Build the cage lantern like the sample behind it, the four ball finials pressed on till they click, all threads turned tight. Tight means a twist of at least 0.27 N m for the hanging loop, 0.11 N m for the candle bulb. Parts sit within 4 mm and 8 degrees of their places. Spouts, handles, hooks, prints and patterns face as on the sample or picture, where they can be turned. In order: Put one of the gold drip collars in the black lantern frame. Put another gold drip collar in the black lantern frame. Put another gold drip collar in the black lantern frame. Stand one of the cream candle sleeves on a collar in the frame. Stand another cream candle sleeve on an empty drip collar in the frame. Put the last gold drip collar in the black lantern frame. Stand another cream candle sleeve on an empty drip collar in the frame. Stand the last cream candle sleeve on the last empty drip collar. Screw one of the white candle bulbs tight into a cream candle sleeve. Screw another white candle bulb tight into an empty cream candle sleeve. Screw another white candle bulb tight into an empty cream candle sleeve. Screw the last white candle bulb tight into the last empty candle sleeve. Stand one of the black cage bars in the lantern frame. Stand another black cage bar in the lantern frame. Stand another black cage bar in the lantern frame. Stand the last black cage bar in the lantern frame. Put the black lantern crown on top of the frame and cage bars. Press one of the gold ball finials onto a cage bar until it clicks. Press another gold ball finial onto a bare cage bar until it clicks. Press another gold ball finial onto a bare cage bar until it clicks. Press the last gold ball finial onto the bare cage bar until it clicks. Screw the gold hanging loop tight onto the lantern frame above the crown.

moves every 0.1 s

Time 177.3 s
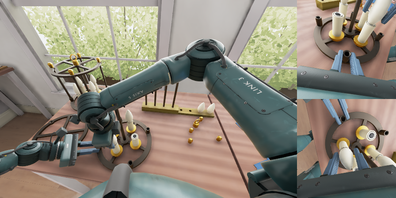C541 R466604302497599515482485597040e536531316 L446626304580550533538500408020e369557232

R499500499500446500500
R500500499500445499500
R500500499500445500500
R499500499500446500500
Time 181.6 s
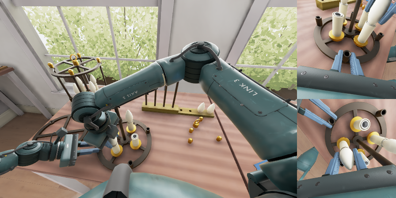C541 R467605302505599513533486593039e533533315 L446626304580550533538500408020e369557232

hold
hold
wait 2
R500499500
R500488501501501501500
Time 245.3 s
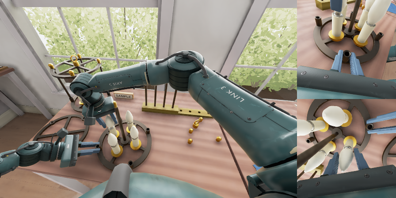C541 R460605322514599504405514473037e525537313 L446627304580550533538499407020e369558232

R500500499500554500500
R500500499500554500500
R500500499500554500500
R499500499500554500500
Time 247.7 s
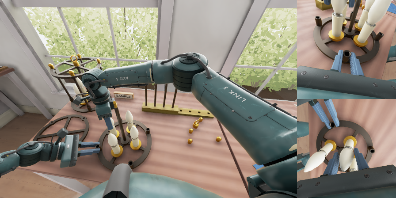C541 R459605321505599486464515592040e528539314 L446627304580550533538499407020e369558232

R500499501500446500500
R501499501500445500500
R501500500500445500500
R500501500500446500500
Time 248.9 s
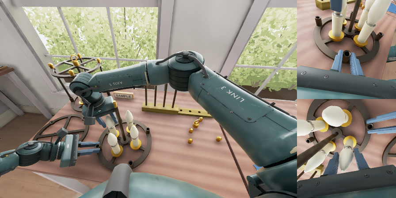C541 R460604322514599504405514474036e525538313 L446627304580550533538499407020e369558232

R500500499499553500500
R500500499500554500500
R500500499500555500500e503497501
R500500499500555500493
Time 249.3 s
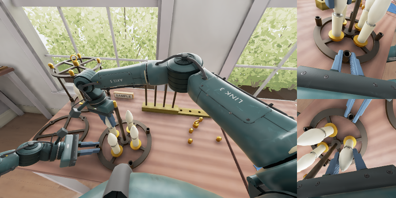C541 R460605321512599492414515550034e525538313 L446627303580550533538499407020e369558232

R499500499500554500504
R499500499500554500500
R499500499500554500500
R499500499500554500500
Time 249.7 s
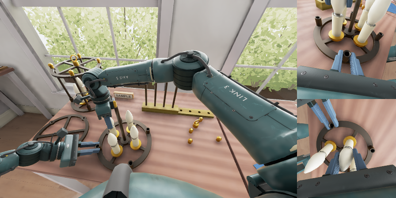C541 R459605321503599486476515596034e529537315 L446627303580550533538499407020e369558232

R500500499500554500500
R500500499499554500500
R500501500499555499500
R500501500499551499500
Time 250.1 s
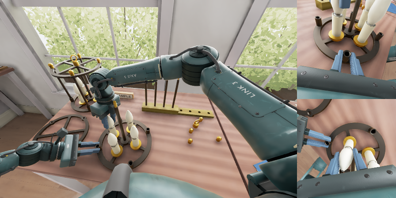C541 R459605321492599488553515584034e535535316 L446627304580550533538499407020e369558232

R500500499499532500500
hold
R500500499499502500500
hold
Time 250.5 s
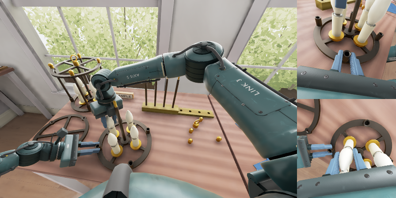C541 R459605321489599491574515565034e537533316 L446627303580550533538499407020e369558232

hold
R501500499499477500510
R501500499499454500507
R500500499500446500500
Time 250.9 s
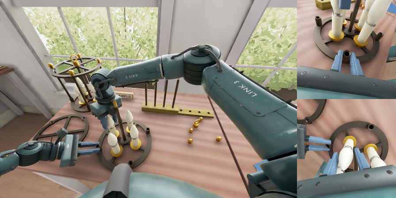C541 R459605321492599487550515585041e535535316 L446627304580550533538499407020e369558232

R500500499500446500500
R501500500500446500500
R501500501500445500500
R500500501500446500500e485501495
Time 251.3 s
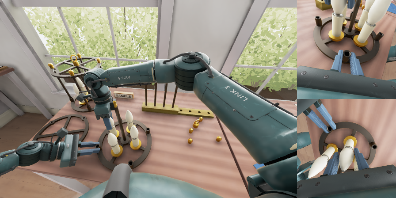C541 R459605321504599485473515595041e529539315 L446627304580550533538499407020e369558232

R500500501500446500500
R501500500500446500500
R501501500500446501500
R500500501500445500500
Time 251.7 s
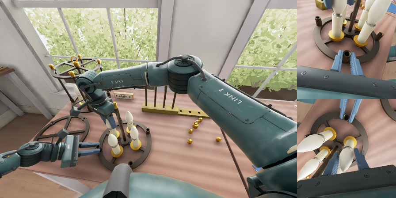C541 R460606321512599492413515547041e525540313 L446628304580550532538499407020e369558232

R500500501500446500500
R500500501500446500500
R500500501500449500500
R500500500500468500500
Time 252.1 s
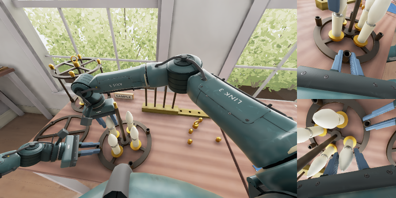C541 R460606322514599503405514472041e525539313 L446628304580550532538499407020e369558232

R500500500500488500500
hold
hold
R500500500500523500486
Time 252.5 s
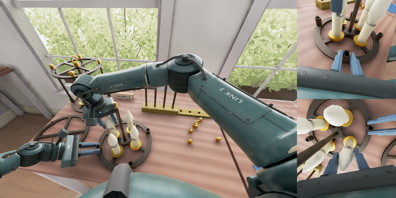C541 R460606322513599505409514461041e525539313 L446628304580550532538499407020e369558232

R500500499500545500500
R500500499500554500500
R500500499500555500500e500500500
R500500499500554500500
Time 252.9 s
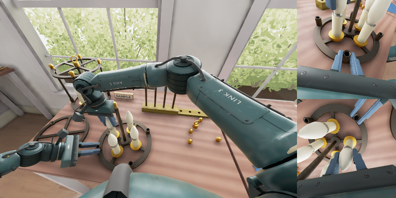C541 R460606321514599495406515532034e525539313 L446628303580550532538499407020e369558232

R500500499500554500500
R499500499500555500504
R499500499500554500500
R499500499500554500500
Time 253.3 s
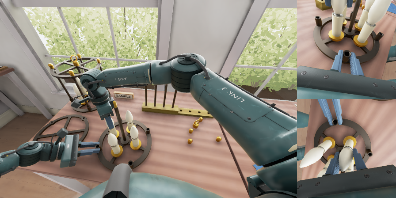C541 R459605321506599486458515589034e528539314 L446627303580550532538499407020e369558232

R499500499500554500500
R500500499500554500500e513491504
R500500499500554500500
R500500499499555500500
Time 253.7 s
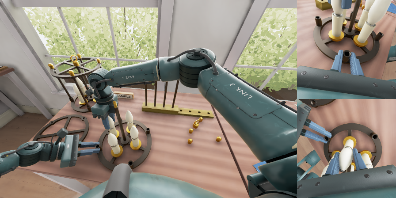C541 R459605321494599487534515593034e534536316 L446627303580550532538499407020e369558232

R500500500499551499500
R500500499499532499500
R500500499499512500500
hold
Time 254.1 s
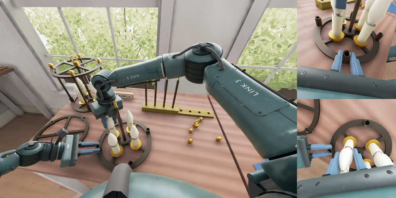C541 R459605321489599490574515565034e537533316 L446627303580550532538499407020e369558232

hold
R500500499500477500510
R501500499500454500507
R501500499499445500500
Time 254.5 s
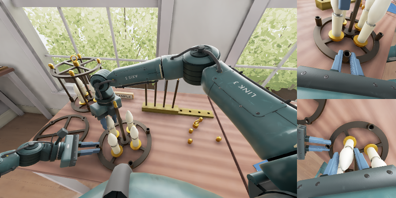C541 R459605321491599488559515580041e535536316 L446627304580550532538499407020e369558232

R501500500500446500500
R500500500500446500500
R500500500500446500500
R500500500500446500500
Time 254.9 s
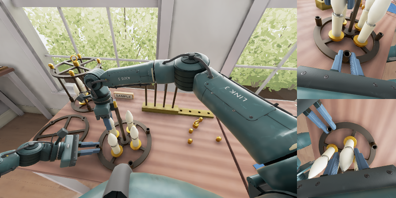C541 R459605321502599485483515597041e529539315 L446627304580550532538499407020e369558232

R501500501500445500500
R501500501500445500500
R501500501500446500500
R500500500500446500500e495495497
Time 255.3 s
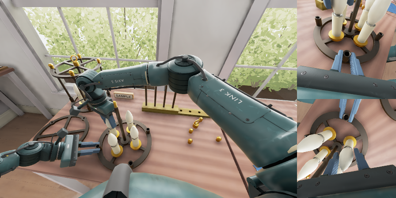C541 R460605321513599492413515547041e525540313 L446627304580550532538499407020e369558232

R500500501500445500500
R500500501500445500500
R500500501500449500500
R500500500500468500500
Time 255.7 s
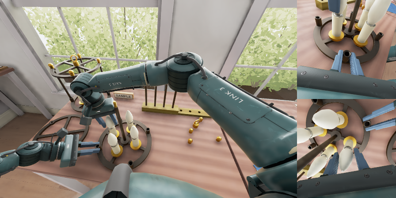C541 R460605321514599504405514472041e525538313 L446627304580550532538499407020e369558232

R500500500
R500500501500498500500
hold
hold
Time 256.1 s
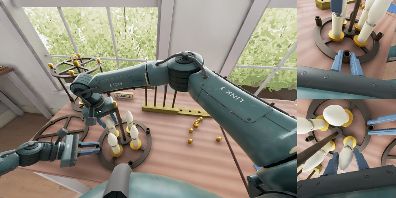C541 R460605322513599505409514461041e525538313 L446627304580550532538499407020e369558232

R500500499500523500486
R500500499500545500500
R500500499500554500500
R500500499500555500500
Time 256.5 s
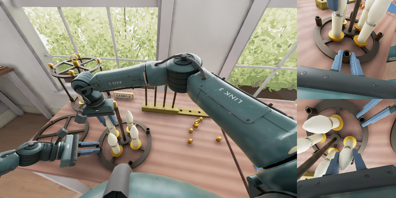C541 R460605321514599498402514512033e525539313 L446627304580550532538499407020e369558232

R500500499500554500500
R500500499500554500500
R500500499500555500500
R500500499500554500500e510496504
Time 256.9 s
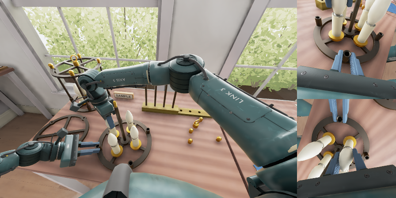C541 R460605321508599488441515579033e527540314 L446627303580550532538499407020e369558232

R500500499500554500500
R500501499500554500500
R500501499499554500500
R500501499499554500500
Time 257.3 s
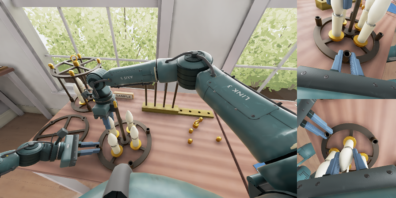C541 R459605321499599485506515599033e533538316 L446627303580550533538499407020e369558232

R500501499499554500500
R500501499499550500500
R500501499499531500500
R501501499499511500500
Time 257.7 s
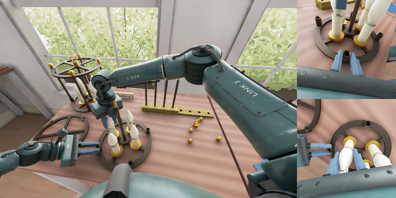C541 R459605321489599490572515568033e537534317 L446627304580550533538499407020e369558232

hold
hold
R501500498499477500510
R501500498499455500507
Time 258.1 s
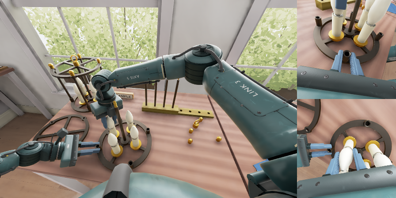C541 R459605321490599489566515574037e536535317 L446627304580550532538499407020e369558232

R500500499500446500500
R500500500500445500500e486506496
R500500500500445500500
R500500500500445500500
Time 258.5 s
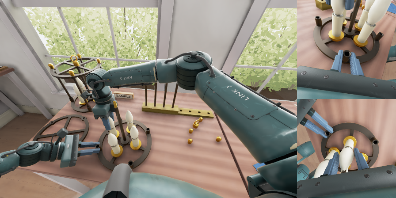C541 R459606321501599485493515599040e531539315 L446627304580550533538499407020e369558232

R500500500500446500500
R501500501500446500500
R501500500500445501500
R501500501500446501500
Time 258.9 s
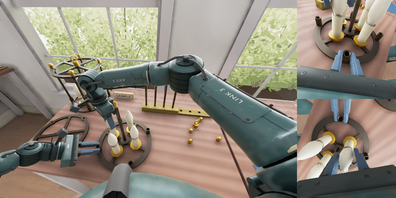C541 R460606321510599489431515571040e526540313 L446627304580550532538499407020e369558232

R500500501500446500500
R500500501500445500500
R500500501500445500500
R500500501500449500500e501493500
